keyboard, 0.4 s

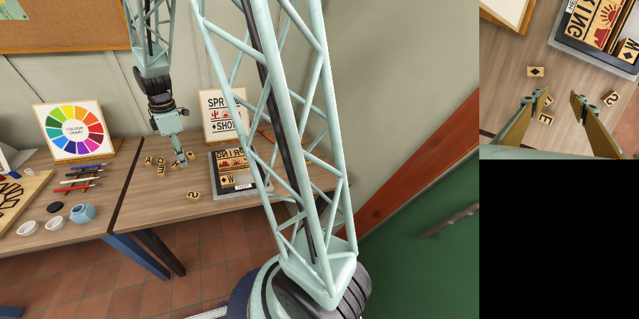R -270 500 551, 2 100 -1, 46 -1 -89, 61. Base. Head -29 43. Camera 584, 0 68 73, 100 0 0

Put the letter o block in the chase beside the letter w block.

> a85 f1 w33 q6
